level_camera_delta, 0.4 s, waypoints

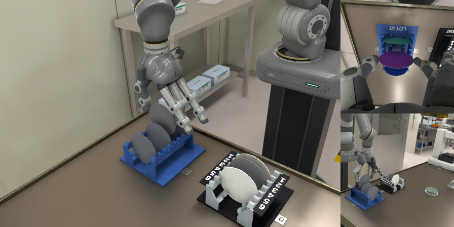R -48 453 716, 0 100 0, 75 0 -66, 93, tips 0 -61 176, 30 118 163, 0 55 178, -30 118 163. Camera 605, -3 54 84, 100 6 0

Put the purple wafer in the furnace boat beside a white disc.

R504484498500500500485t500502500i500500500m500498500r500500500
